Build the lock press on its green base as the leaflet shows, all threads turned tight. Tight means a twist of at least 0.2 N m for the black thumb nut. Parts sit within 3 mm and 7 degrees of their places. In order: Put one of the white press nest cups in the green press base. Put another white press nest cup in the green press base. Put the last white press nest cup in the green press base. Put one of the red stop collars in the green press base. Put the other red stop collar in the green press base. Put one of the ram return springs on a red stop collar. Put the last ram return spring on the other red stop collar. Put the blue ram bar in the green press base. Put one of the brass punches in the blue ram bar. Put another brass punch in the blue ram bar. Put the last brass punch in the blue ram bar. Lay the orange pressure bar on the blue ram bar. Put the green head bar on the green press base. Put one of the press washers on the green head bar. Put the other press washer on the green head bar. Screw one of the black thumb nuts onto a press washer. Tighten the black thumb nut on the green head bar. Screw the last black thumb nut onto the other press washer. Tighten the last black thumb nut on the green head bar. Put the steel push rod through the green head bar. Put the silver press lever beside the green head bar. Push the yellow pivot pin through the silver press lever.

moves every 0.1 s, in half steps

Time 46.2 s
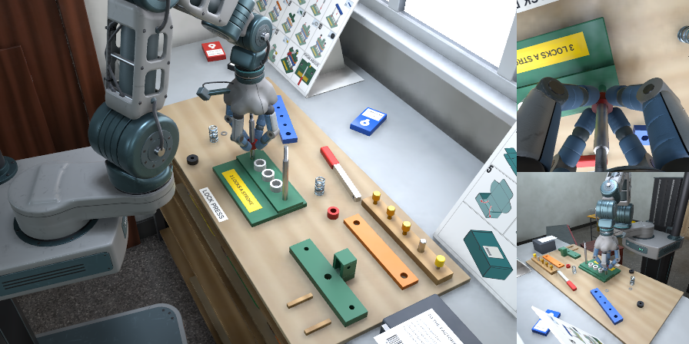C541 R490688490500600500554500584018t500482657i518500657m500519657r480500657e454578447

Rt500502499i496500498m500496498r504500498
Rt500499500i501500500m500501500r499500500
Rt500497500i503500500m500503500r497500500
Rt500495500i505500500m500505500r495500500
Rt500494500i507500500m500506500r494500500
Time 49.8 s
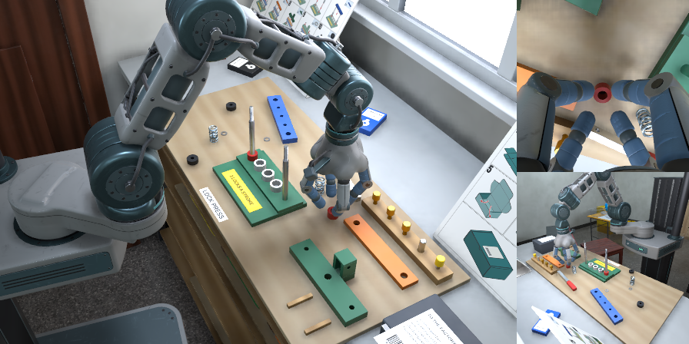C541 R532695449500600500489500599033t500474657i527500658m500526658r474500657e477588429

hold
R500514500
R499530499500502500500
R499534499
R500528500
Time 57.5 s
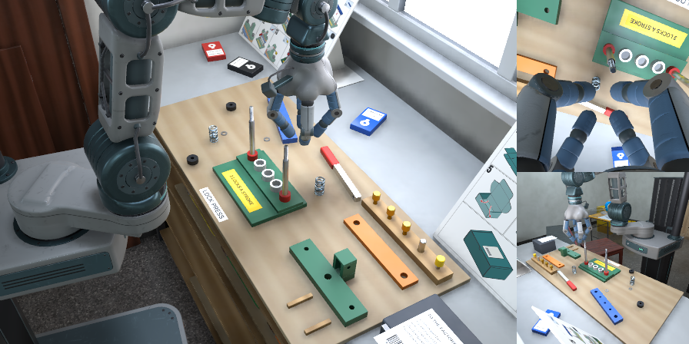C541 R517660462500600500497500600030t500475657i525500657m500525657r476500657e456578428

R552588526500488500500
R538600518501492499500
R522594512500494497500
R509580505
R503562503
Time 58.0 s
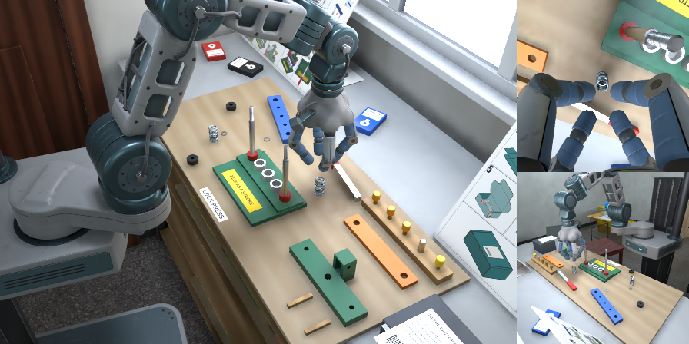C541 R526683466500600499490500599030t500475657i525500657m500525657r476500657e470584436

R500542500
R499526499
hold
hold
hold
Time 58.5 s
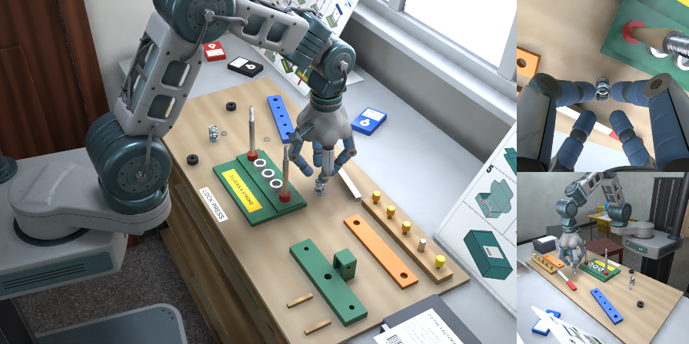C541 R526689466500600500490500599030t500475657i525500657m500525657r476500657e472585437

R500510500
R499520499
R499528499
R499532499
R499528499
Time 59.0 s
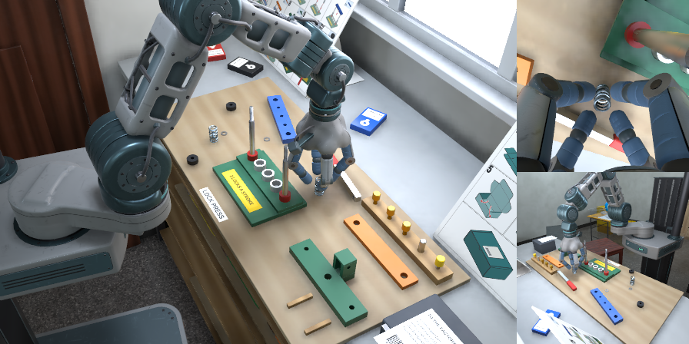C541 R526695466500600500490500599030t500475657i525500657m500525657r476500657e474587438

R500520500
hold
R500502500
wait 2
Rt500504500i496500500m500495500r504500500
hold
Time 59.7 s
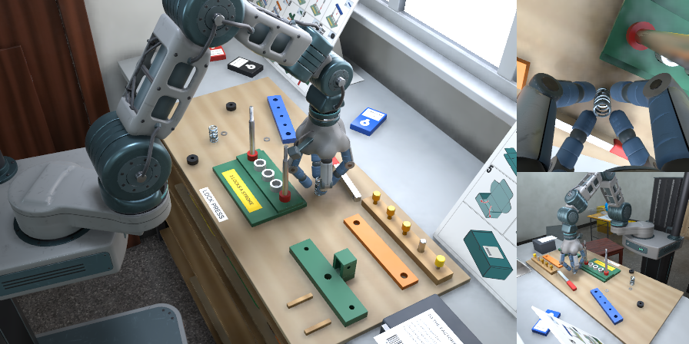C541 R526697466500600500490500599028t500476657i524500657m500524657r476500657e475587439

Rm500495500r504500500
Rt500504500i496500500m500495500r504500500
Ri496500500m500495500r504500500
Rt500504500i496500500m500495500r504500500
Rt500499500i496500500m500500499r499500500
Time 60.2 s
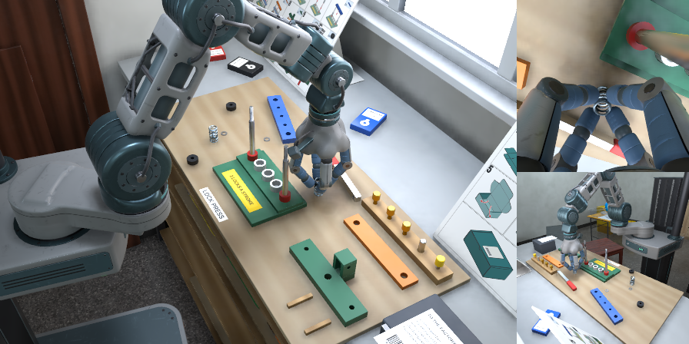C541 R526697466500600500490500599018t500481658i518500658m500518658r481500658e475587439

Rt500502499i498500499m500496498r503500499
Rt500506497i493500496m500490495r509500496
Rt500508497i491500495m500487495r512500495
R500490500t500507497m500488495r511500495
R500474500
R500448500
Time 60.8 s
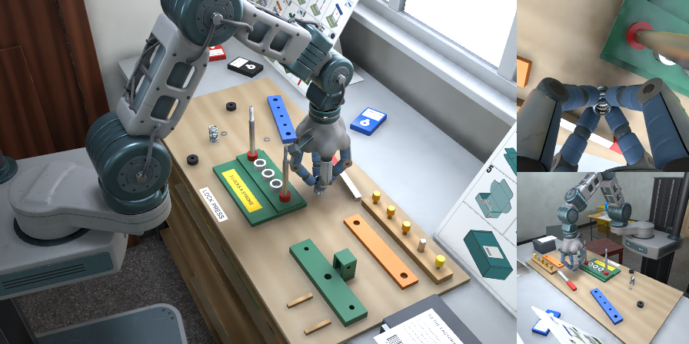C541 R526694466500600500490500599015t500482657i517500657m500517658r482500657e474587438

R500420500500502500500
R494398497
R485388492500504500500t500508496i489500495m500487493r512500494
R471386484499506501500t500509496i488500494m500485492r514500493
R457390479500510503500i487500493r515500492
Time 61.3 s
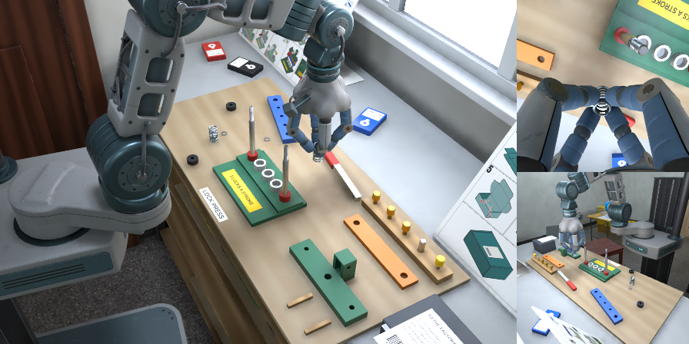C541 R523669464501600500493500600015t500482657i517500657m500516658r482500657e462580432

R444400473500512503500e434480453
R435410468499516501500m500485492
R441438470499514501500
R454482479499510501500
R474518487499506501500
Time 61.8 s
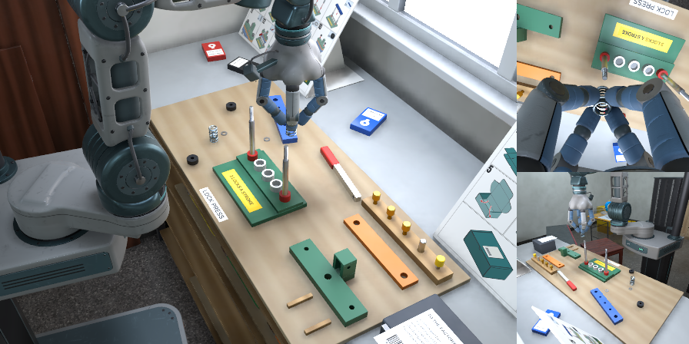C541 R508651457501600500504500600015t500482657i517500656m500516657r483500657e446576422

R490528493
R497522497
hold
hold
R500500500
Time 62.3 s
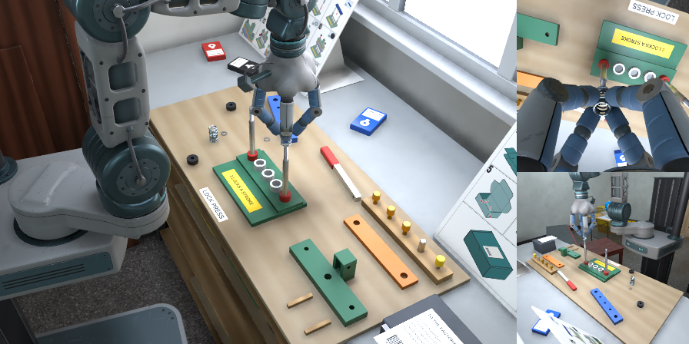C541 R507655456500600499505501600015t500482657i517500656m500516657r483500657e446576421

hold
hold
R499506501
R499514501
R499524501
R500532500
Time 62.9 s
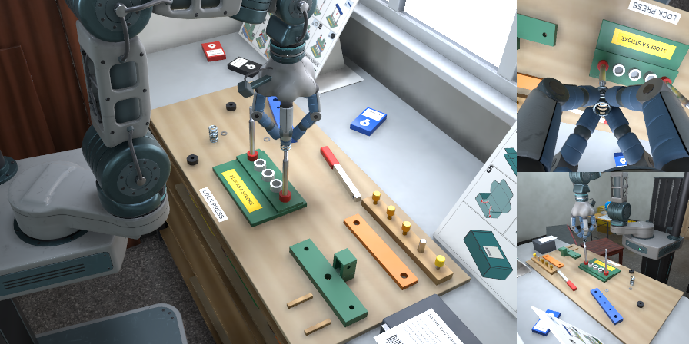C541 R507659457500600499505501600015t500482657i517500656m500516657r483500657e446576422

R500540500
R500546500
R500550500
R500550500
R500548500
